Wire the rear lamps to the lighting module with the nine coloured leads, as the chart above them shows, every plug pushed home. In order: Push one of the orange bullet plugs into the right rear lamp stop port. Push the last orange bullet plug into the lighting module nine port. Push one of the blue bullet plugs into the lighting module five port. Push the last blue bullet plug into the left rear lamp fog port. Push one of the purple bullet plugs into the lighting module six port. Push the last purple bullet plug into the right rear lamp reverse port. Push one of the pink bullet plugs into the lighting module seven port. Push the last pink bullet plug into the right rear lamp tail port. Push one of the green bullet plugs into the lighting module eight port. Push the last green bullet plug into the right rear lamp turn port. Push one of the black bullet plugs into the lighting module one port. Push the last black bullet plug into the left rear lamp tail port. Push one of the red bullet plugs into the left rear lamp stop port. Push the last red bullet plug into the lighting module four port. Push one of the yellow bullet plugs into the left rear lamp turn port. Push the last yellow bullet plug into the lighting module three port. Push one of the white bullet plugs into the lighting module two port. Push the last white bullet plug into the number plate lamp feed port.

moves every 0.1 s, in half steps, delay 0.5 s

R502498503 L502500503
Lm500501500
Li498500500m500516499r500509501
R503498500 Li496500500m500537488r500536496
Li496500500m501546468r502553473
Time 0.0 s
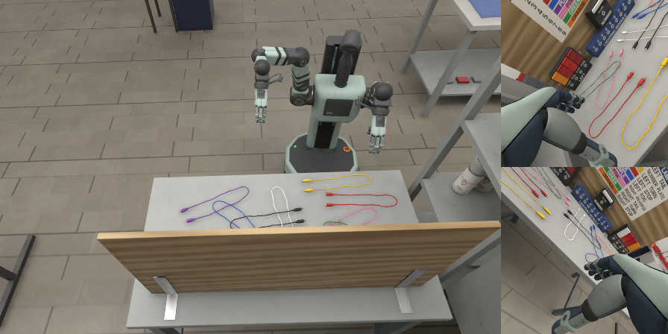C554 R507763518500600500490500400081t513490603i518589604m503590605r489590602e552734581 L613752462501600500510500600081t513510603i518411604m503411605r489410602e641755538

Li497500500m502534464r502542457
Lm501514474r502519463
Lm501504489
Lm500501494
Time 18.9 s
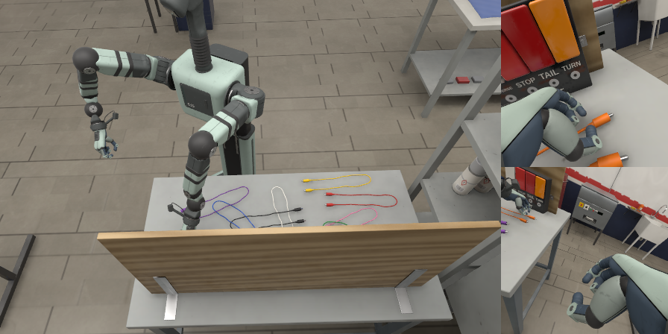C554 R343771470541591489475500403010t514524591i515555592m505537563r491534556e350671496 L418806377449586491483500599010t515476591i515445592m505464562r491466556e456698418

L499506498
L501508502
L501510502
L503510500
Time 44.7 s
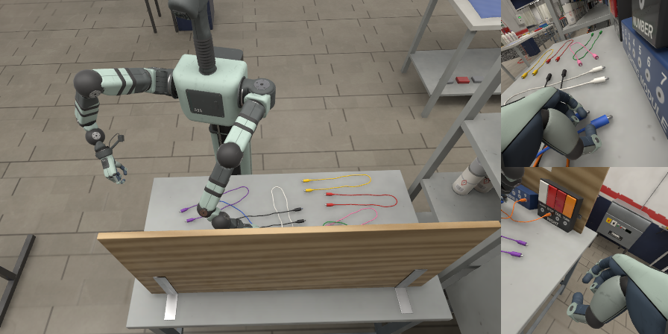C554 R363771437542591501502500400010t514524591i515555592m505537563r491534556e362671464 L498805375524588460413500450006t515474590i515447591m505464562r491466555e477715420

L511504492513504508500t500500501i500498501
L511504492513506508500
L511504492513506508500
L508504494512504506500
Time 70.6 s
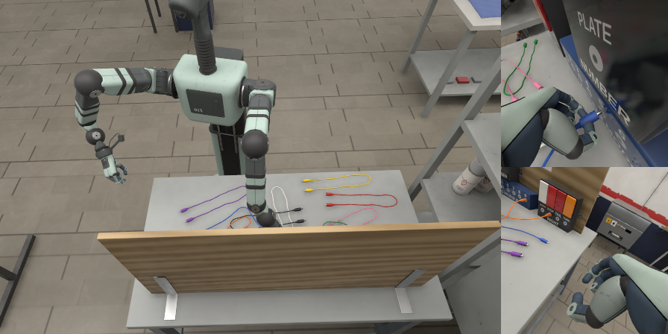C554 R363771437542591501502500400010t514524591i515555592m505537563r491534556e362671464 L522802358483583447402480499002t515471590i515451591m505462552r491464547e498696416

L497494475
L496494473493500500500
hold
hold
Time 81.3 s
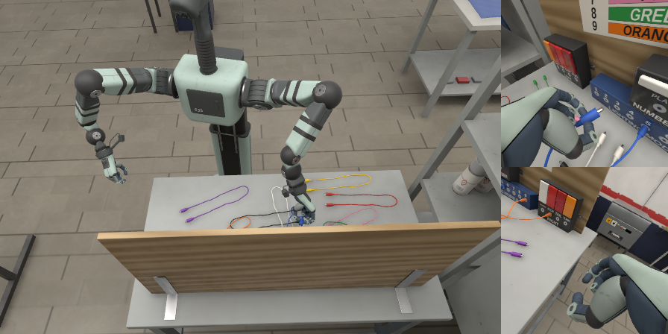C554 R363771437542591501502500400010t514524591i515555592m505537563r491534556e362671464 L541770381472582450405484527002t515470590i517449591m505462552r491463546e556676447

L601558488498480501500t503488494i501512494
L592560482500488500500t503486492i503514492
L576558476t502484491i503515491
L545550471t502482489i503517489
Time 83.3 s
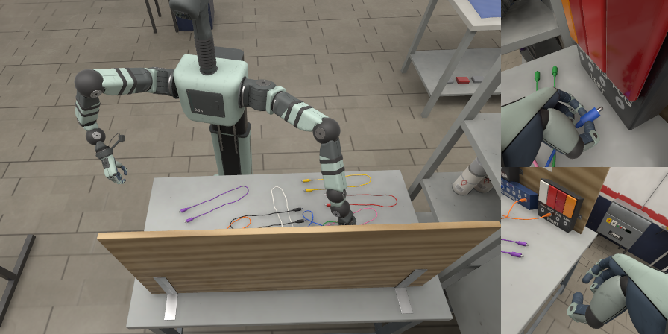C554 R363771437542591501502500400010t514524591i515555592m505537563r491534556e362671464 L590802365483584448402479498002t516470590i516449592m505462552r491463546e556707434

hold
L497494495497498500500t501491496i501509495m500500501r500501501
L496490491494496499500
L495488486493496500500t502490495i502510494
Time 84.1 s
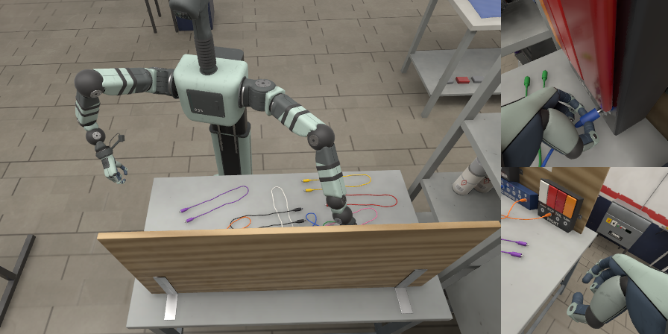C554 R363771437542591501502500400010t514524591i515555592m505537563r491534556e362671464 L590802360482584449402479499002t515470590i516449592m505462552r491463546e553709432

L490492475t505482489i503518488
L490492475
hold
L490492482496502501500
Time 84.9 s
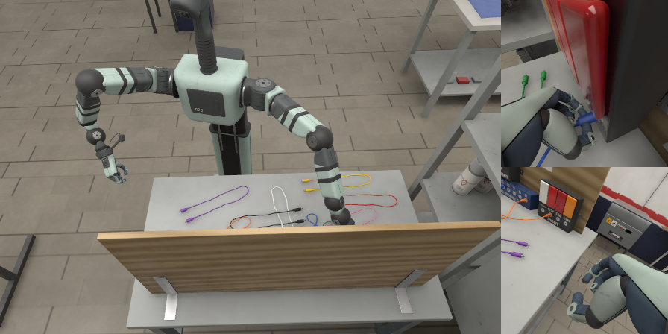C554 R364771437542591501502500400010t514524591i515555592m505537563r491534556e362671464 L590801357486580442402479495001t511469589i516450591m505462553r491464547e552710431

L501500502t503506501i500496500m500501508r500501506
L502498506t502507502i499495501r500501505
L501480519t502506501i499495501r500501506
L496462537t501503500m500500503r500501506
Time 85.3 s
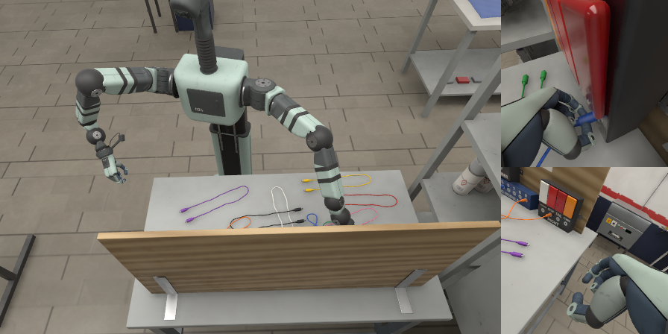C554 R364771437542591501502500400010t514524591i515555592m505537563r491534556e362671464 L590801357486580442402479495001t511469589i515450591m505462553r491464547e552710431

L475448552499508498500i500499500r500500503e550444558
L452446560500518497500i500501500r500499500e557448575
L423456561501526494500t499499500r500500498e547458570
L394474555503534493500
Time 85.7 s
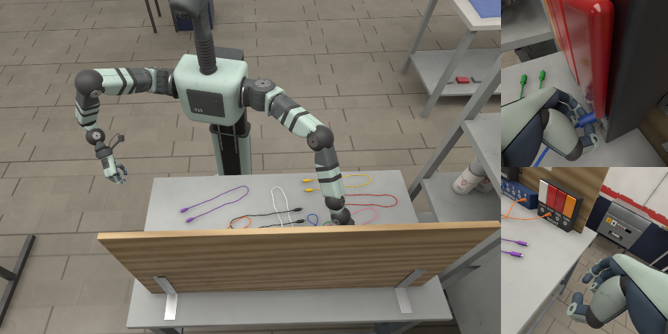C554 R363771437542591501502500400010t514524591i515555592m505537563r491534556e362671464 L590801357485579441402479496007t514474590i515446591m506463560r491466552e553710432

L374488547501540492500
L367496544501544492500
L367500544499544491500
L370500545499546491500
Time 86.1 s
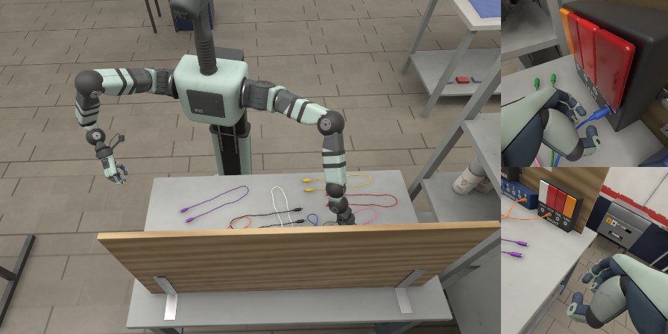C554 R364771437542591501502500400010t514524591i515555592m505537563r491534556e362671464 L584791368482580442402480504011t515477590i514444592m506464562r491466557e565698447

L370500545499546491500e487494482
L370500545499546491500
L369500543497546492500
L371500542495546493500
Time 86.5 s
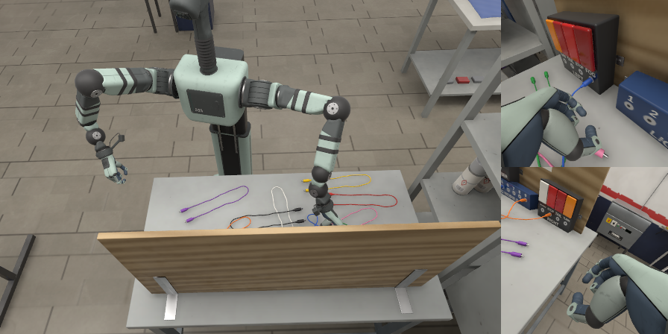C554 R363771437542591501502500400010t514524591i515555592m505537563r491534556e362671464 L562790377473582449405485527009t514476590i514445592m506464562r492467555e566694450

L371500542495544493500
L372500543495540493500
L375500544497534495500
L382500541498526497500e422516435
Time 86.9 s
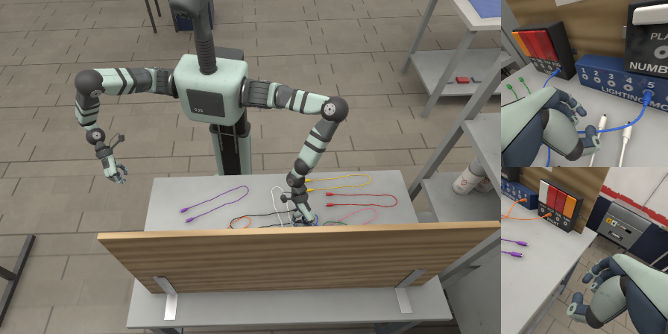C554 R363771437542591501502500400010t514524591i515555592m505537563r491534556e362671464 L535790386463584459418492557009t514476590i514445592m506464562r492467555e564692447

L396502536498520497500e411518435
L422502528499512498500e415522445
L446502521e423532456
L463500516e424542461
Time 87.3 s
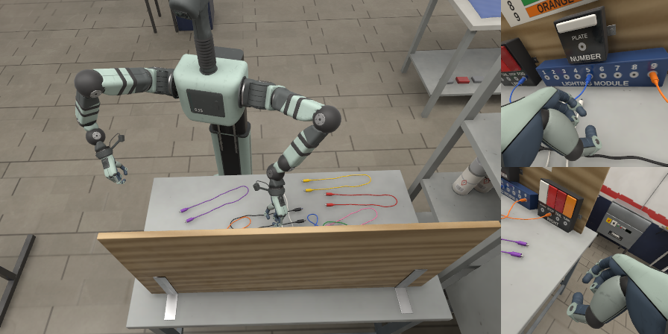C554 R363771437542591501502500400010t514524591i515555592m505537563r491534556e362671464 L504791396456585471442498581009t514476590i514445592m506464562r492467555e551693433

L466500514e410544463
L463500514e390536465
L459500514e369514477
L451500517e333484492
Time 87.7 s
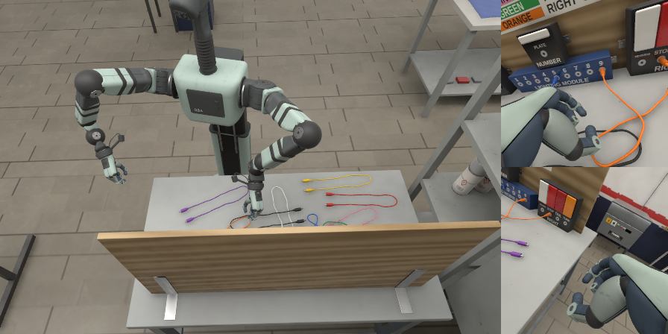C554 R363771437542591501502500400010t514524591i515555592m505537563r491534556e362671464 L486792402455586475452500588009t514476590i514445592m506464562r492467555e538697423

L443500520e324474511
L436498523e341476528
L432500525e368482539
L415502532e368478556
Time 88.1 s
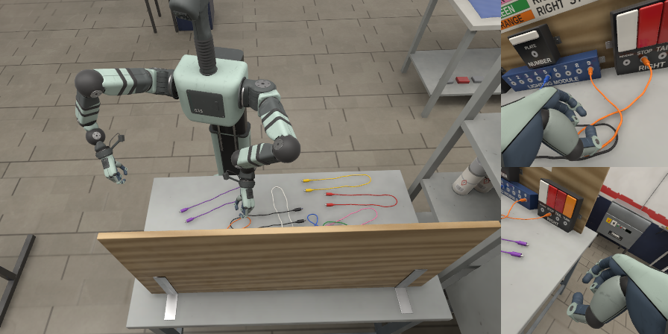C554 R363771437542591501502500400010t514524591i515555592m505537563r491534556e362671464 L476792406454585476453499588009t514476590i514445592m506464562r492467555e513705415

L392502541e368474573
L374504547e393488570
L371508546e434520546
L398514532502500499500e475542513
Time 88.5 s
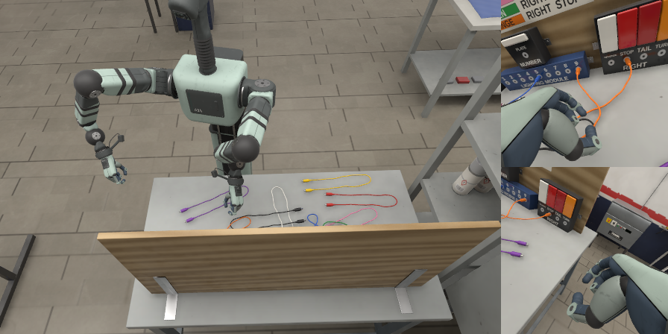C554 R363772437542591501502500400010t514524591i515555592m505537563r491534556e362671464 L463792409454585475453500588009t514476590i514445592m506464562r492467555e480700419

L449512514
hold
hold
hold
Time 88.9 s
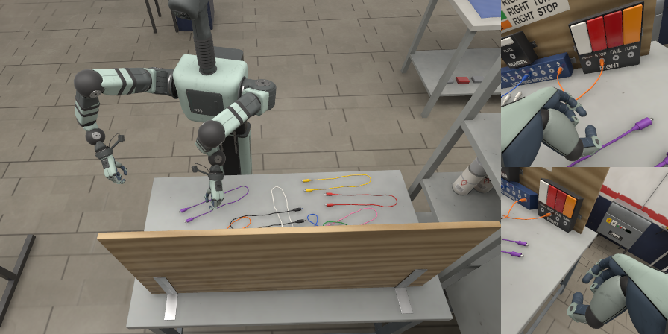C554 R363772437542591501502500400010t514524591i515555592m505537563r491534556e362671464 L440793417454585475452500588009t514476590i514445592m506464562r492467555e457699433

hold
hold
hold
L485516503501504502500e504522495
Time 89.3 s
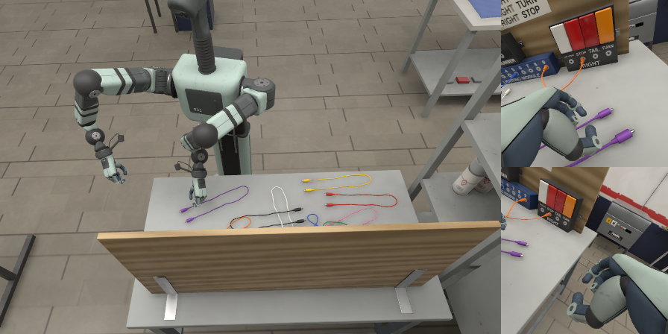C554 R363772437542591501502500400010t514524591i515555592m505537563r491534556e362671464 L430795420455586475452500588009t514476590i514445592m506464562r492467555e456703433

L470534506501506502500e503546493
L467546509500506500500e499558496
L473544507e500556500
L485528506500504500500e502536503
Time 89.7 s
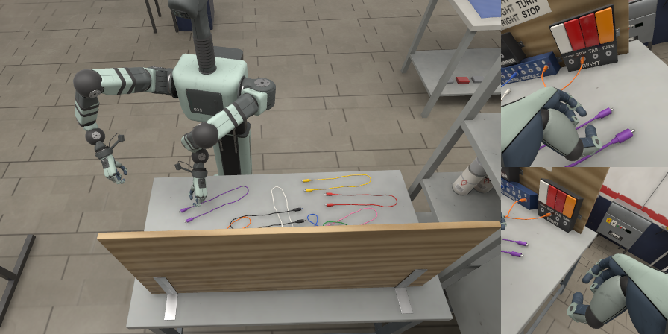C554 R363771437542591501502500400010t514524591i515555592m505537563r491534556e362671464 L430795420455586475452500588009t514476590i514445592m506464562r492467555e456703433

L495508503500502500500e503512498
hold
L504500502
Li500502500
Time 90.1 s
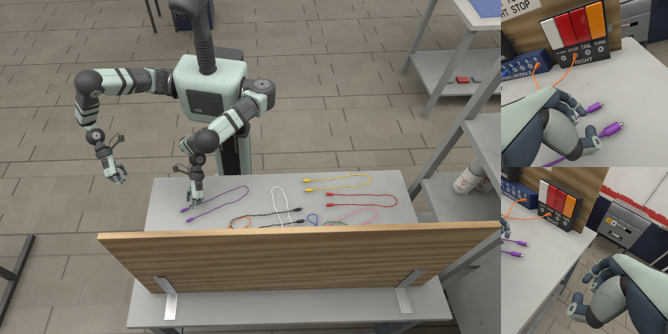C554 R363771437542591501502500400010t514524591i515555592m505537563r491534556e362671464 L425801421454586477455499589009t514476590i514445592m506464562r492467555e457711432

L500502500
L496504498t501495498i501506497m500500498r500499499
L496506498t500498500i500501500m499500500r500499500
L496508498500498500500t501497499i501503499m499500500
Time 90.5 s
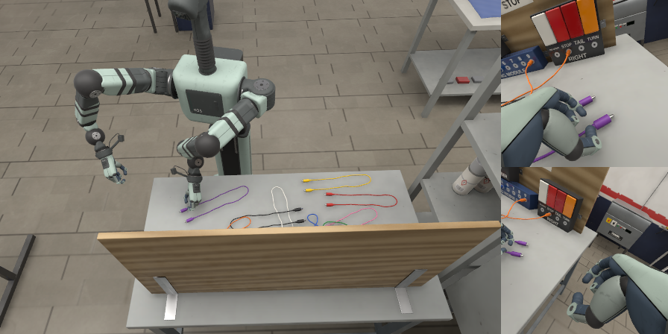C554 R363772437542591501502500400010t514524591i515555592m505537563r491534556e362671464 L422804421454586478456500590009t514476590i514445592m506464562r492467555e457715432

L497508495t500500501i500499501m500500501r500500501
L495508496t500499499i500502499r500501500e504512499
L495506496t500501501i499499501e506516501
L496506498498498501500
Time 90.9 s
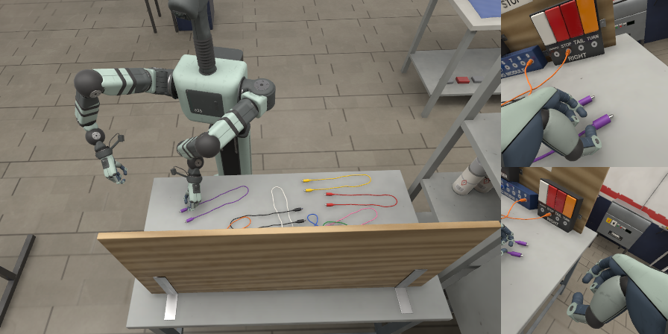C554 R363771437542591501502500400010t514524591i515555592m505537563r491534556e362671464 L422805421453586478456499590005t514474590i515449590m506464561r491466555e457716433

L499508498
L500508500i500499500
L501508502
L501508502
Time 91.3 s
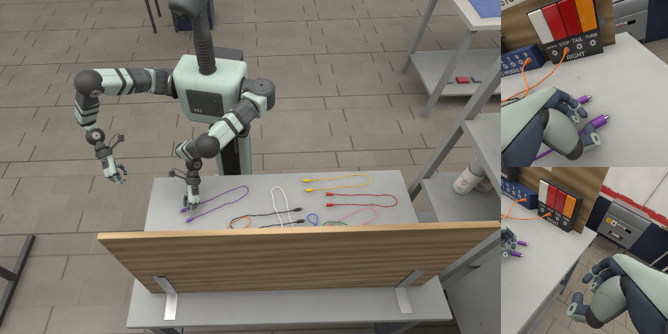C554 R363771437542591501502500400010t514524591i515555592m505537563r491534556e362671464 L420807420454586477455499589004t515473590i515449591m505464562r492466556e457717433

L501508502
L501508502
L501510502
L503510500e504512499
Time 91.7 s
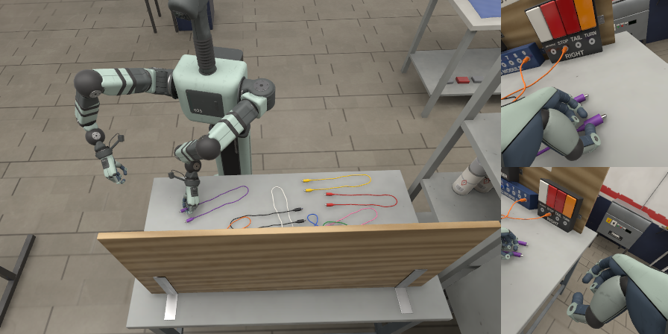C554 R363771437542591501502500400010t514524591i515555592m505537563r491534556e362671464 L419809419454585477454500589005t515473591i515448592m505464562r492467555e457720433

L504498502e502500499
Le500498500
hold
hold
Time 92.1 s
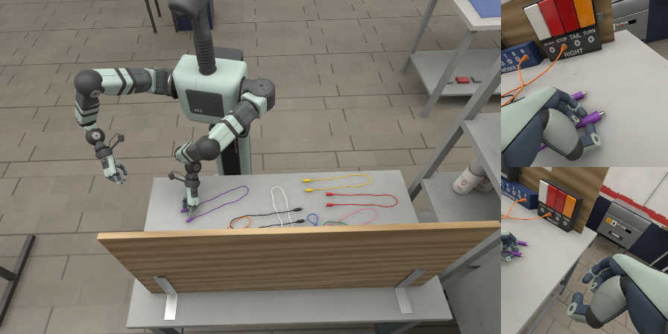C554 R363771437542591501502500400010t514524591i515555592m505537563r491534556e362671464 L419811419454585476455500589006t515474591i515447592m505464562r492467555e457721434

hold
hold
hold
Lt500498500i500502500
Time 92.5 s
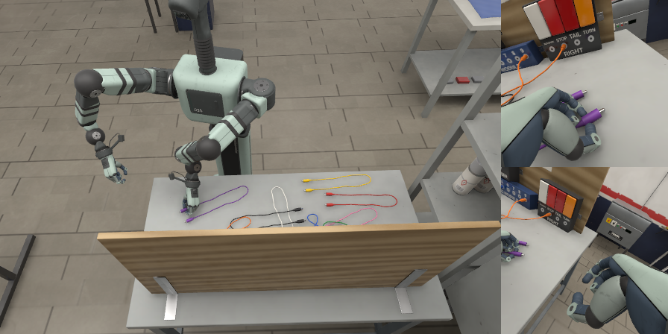C554 R363772437542591501502500400010t514524591i515555592m505537563r491534556e362671464 L419811419454585476455500589006t515474591i515447591m505464562r492467555e457721433

Lt500495500i501505500
hold
Lt500498499i500502499
Lt500493496i501507496m500500498r500499498
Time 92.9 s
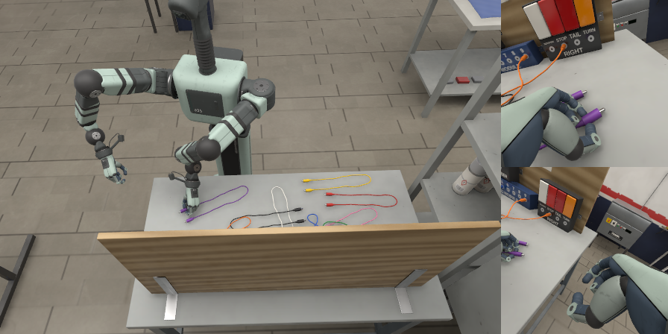C554 R363771437542591501502500400010t514524591i515555592m505537563r491534556e362671464 L419811419454585476454500589006t515474591i515447592m505464562r492467555e457721433

Lt501488493i502511493m500500497r500500497
Lt501489494i502510494
Lt501494497i501506497m500500497r500500498
Lt500496498i500505498r500500498
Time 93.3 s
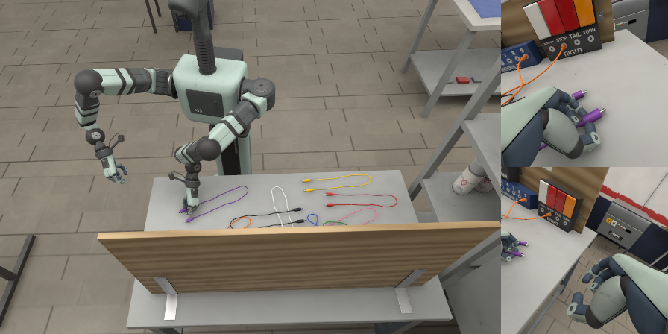C554 R363771437542591501502500400010t514524591i515555592m505537563r491534556e362671464 L419811419454585476455500589003t515472591i515449592m505464562r492467555e457721433

Lm500500497r500500498
Lr500500498
Lm500500497r500500498
hold
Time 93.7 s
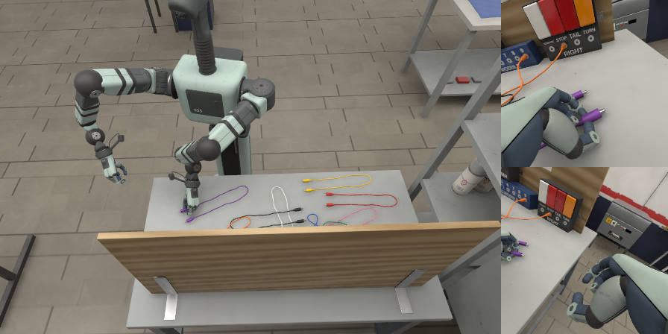C554 R363772437542591501502500400010t514524591i515555592m505537563r491534556e362671464 L419811419454585476454500589001t515470590i516450591m505464560r492466553e457721433

L501492502t501493497i501507497m500500498r500499498
L501470502t501491496i501508496m500499498
L507442500i502509496
L518412495500494500500r500499499e500418493
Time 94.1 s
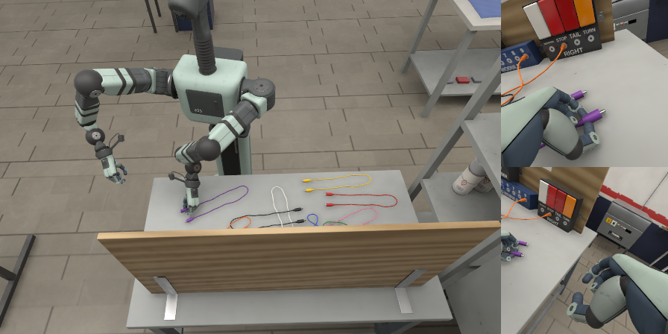C554 R363771437542591501502500400010t514524591i515555592m505537563r491534556e362671464 L419811419454585476454500589002t514471590i515450591m505463556r492466550e457721433

L534394489501488502500e502386499
L547390484501480502500t501490496i501510495r500499499e504366512
L560396478501474502500t502488494i501511493e518372515
L569402473501470502500t502486493i502513492e524374524
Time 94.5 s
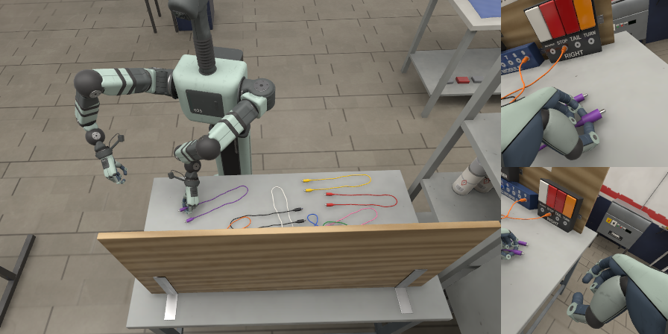C554 R363771437542591501502500400010t514524591i515555592m505537563r491534556e362671464 L419805419454585477454500589002t514471590i515450591m505463553r491465548e457717432

L576406469501468502500t503485492i503515491e537380528
L582412467501466502500t503483491i503516490e551398520
L585420465500466503500t503482489i502518488e560412516
L592432460501464504500e564428511
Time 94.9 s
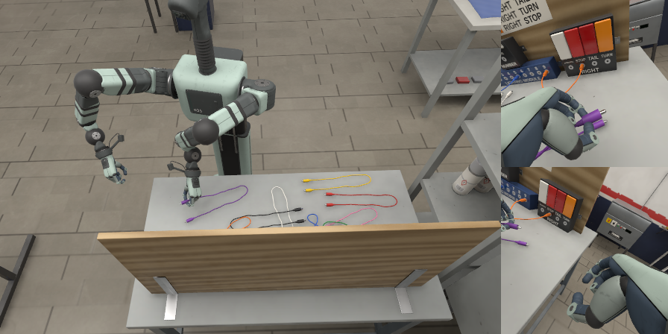C554 R363771437542591501502500400010t514524591i515555592m505537563r491534556e362671464 L427786416456585472446499584002t514471590i515450592m505462553r491464547e457698433

L599450457501464504500t503484490i502515490
L606474455500464503500t503488494i502511494m500499499r500499500e558466496
L609496453501462502500t502492496i501508496e546486489
L606520453500462503500
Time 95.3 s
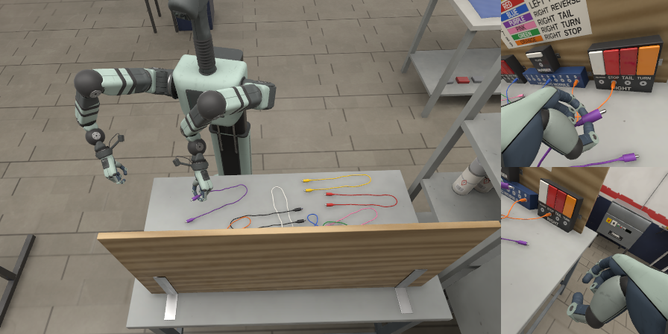C554 R363771437542591501502500400010t514524591i515555592m505537563r491534556e362671464 L445766408462584462426497567001t514470590i516451591m505462553r491464547e468670439

L603542455500464503500
L598560458500464503500
L595568461500464503500
L588574462498466501500t502490495i501509495m500501501
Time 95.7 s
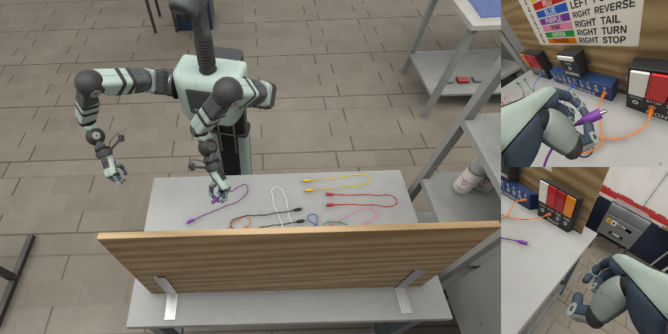C554 R363771437542591501502500400010t514524591i515555592m505537563r491534556e362671464 L466759398472584453411495545002t514471590i519451592m505462552r491463547e480662438

L586576462498468501500t502488494i501511494r500501500
L583578459497470502500t502486493i502512493
L579580457497474502500t502484491i503514491
L571580455498480501500t502483490i503516490
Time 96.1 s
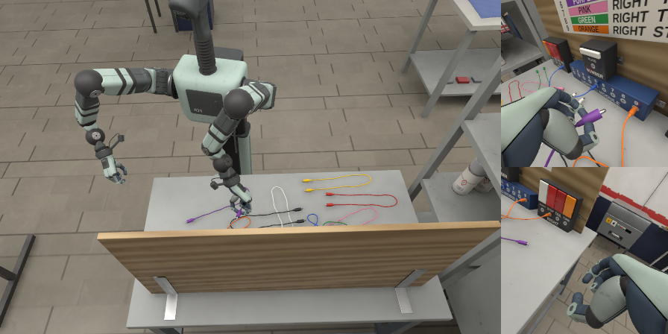C554 R363771437542591501502500400010t514524591i515555592m505537563r491534556e362671464 L484768389481583448403493524002t515471590i516450592m505461552r491463547e486667431

L557574455500488500500t503482489i502518488
L535560459500494500500
L516544467i503517489
L505522482
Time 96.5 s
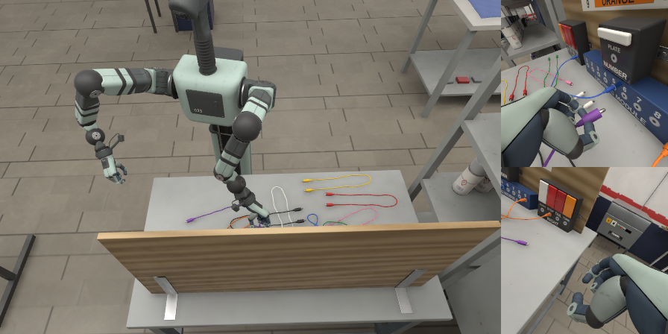C554 R363771437542591501502500400010t514524591i515555592m505537563r491534556e362671464 L502785380493582443400492502002t515470590i517450592m505462553r491464547e492681421

Lt503486492i503513492
Lt502491495i502509495m500499499r500499499
Lt501492496i501508496r500499500
L501500502
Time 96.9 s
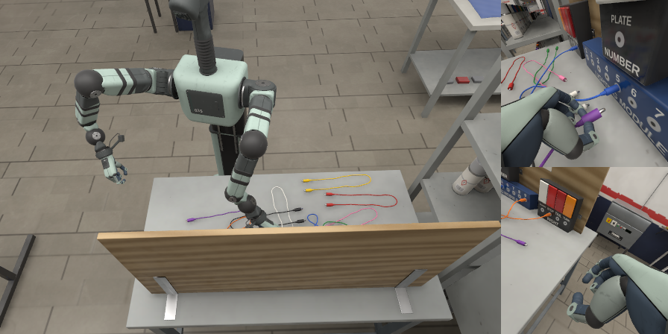C554 R363771437542591501502500400010t514524591i515555592m505537563r491534556e362671464 L512800370497582443401492494001t515470590i515451591m505462553r491464547e496698416

hold
L502500499
L502500486501504502500
L503504473504508502500
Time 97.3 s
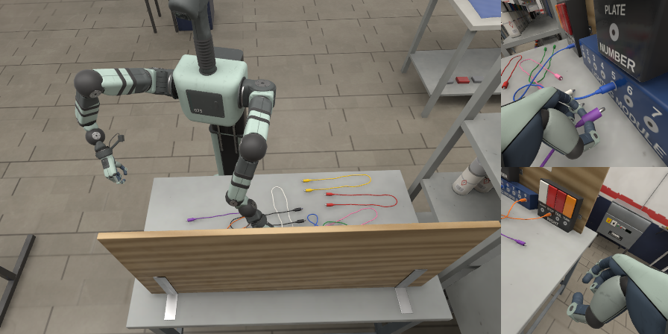C554 R363771437542591501502500400010t514524591i515555592m505537563r491534556e362671464 L512801370497582443401492494002t516471590i515450591m505462552r491463546e496699416

L506504467506508501500
L506504467504508499500
L503502473
L502500482
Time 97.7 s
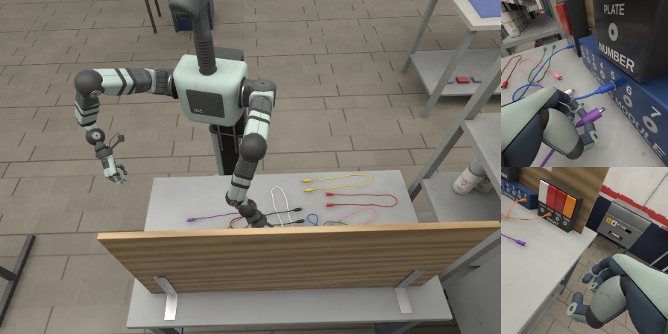C554 R363771437542591501502500400010t514524591i515555592m505537563r491534556e362671464 L512801368496582443400492495002t516471590i515450592m505461552r491463547e496700416

L501498487
L501498492
Lt500490496i502510495m500501501r500501500
Lt501488494i503511493
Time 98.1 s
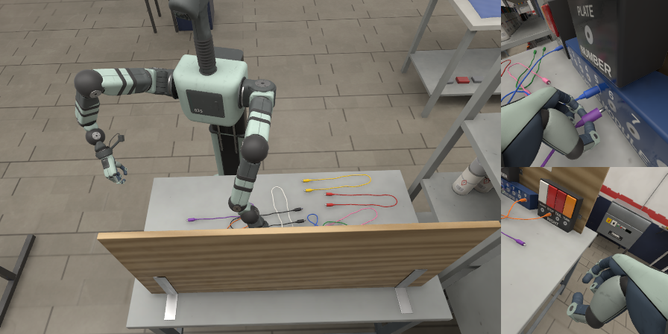C554 R363771437542591501502500400010t514524591i515555592m505537563r491534556e362671464 L512802361493584446400492500002t516471590i515450592m505461552r491463547e497701415

Lt502486493i503513492
Lt502485492i501515491
Lt501482490i499517489
Lt503482489i504518488
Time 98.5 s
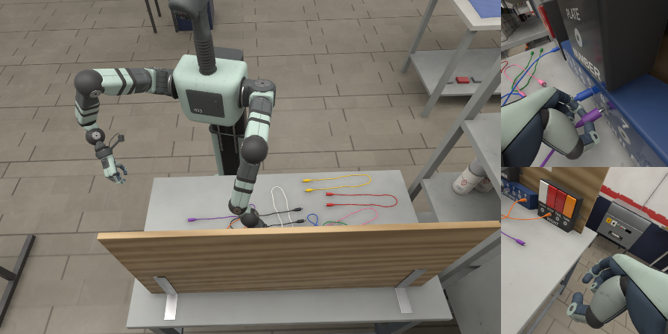C554 R363771437542591501502500400010t514524591i515555592m505537563r491534556e362671464 L512802360493584446400492500002t515471590i515450592m505462552r491463547e497702415

L501498502i504518488
L501498504
L500498507
L501500509t502485492i503515491
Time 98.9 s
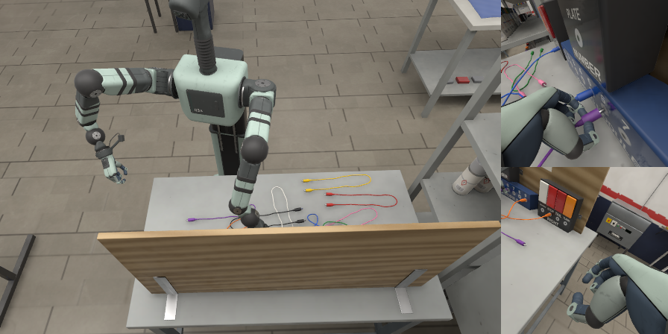C554 R363771437542591501502500400010t514524591i515555592m505537563r491534556e362671464 L512802359493584446400492500001t514470590i515450591m505462553r491464547e497702415

L503500508t501490495i502511494m500499499r500499499
L505502507t501492497i501509496r500499500
L505502504t501492496
L503502500t501491496
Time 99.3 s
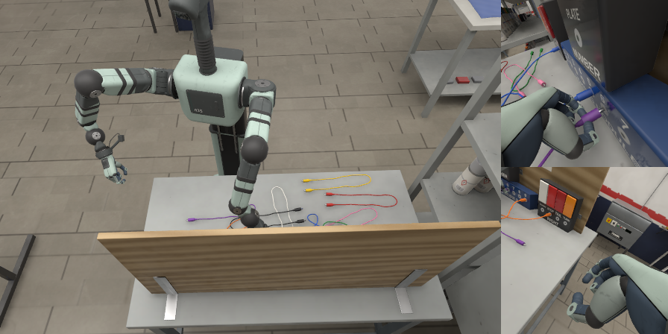C554 R363771437542591501502500400010t514524591i515555592m505537563r491534556e362671464 L512802360493584446400492500001t515470590i515450591m505462553r491464547e497702415

L502500496
L501498492
Lt501490495i502510494m500501501r500501500
Lt502488494i503512493
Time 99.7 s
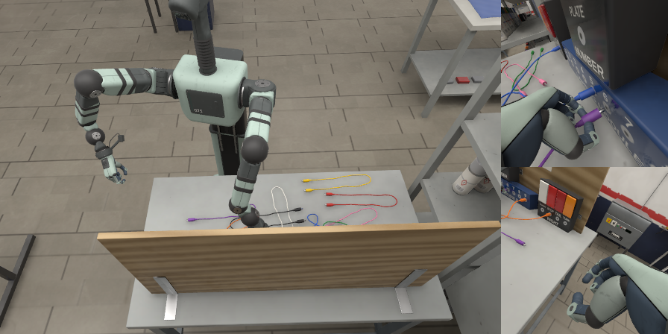C554 R363771437542591501502500400010t514524591i515555592m505537563r491534556e362671464 L512803361493584446400492500002t515471590i515450592m505462552r491463546e497702415

Lt501490495i502510494
Lt502488494i503512493
Lt502486493i503513492
L502498499t503483491i504516490
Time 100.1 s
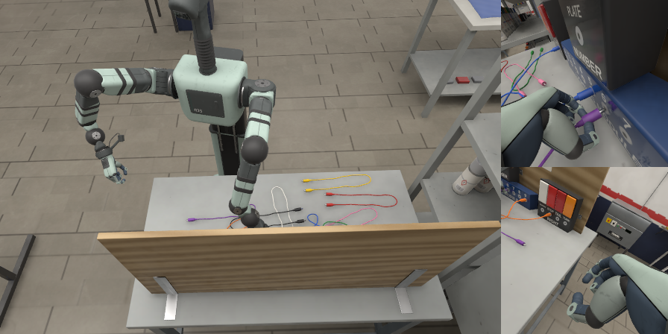C554 R363771437542591501502500400010t514524591i515555592m505537563r491534556e362671464 L512803360493584446400492500002t514471590i515450592m505462552r491463547e497702415

L498492494498498501500t503482490i504517489
L497490492t503481489i504518488
L495492493498498501500
L497494495
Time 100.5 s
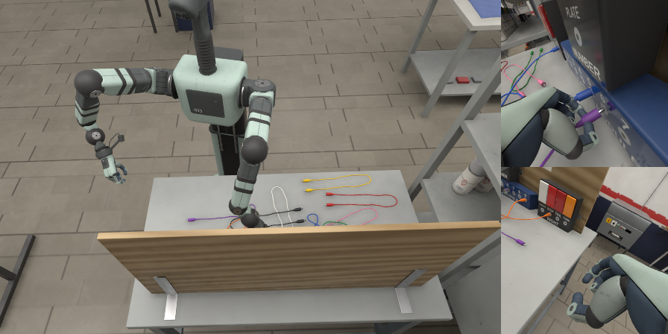C554 R363771437542591501502500400010t514524591i515555592m505537563r491534556e362671464 L512803359493584446400492500002t514471590i515450591m505462553r491464547e497703415

hold
hold
L496492491497500500500
L495488486496498501500
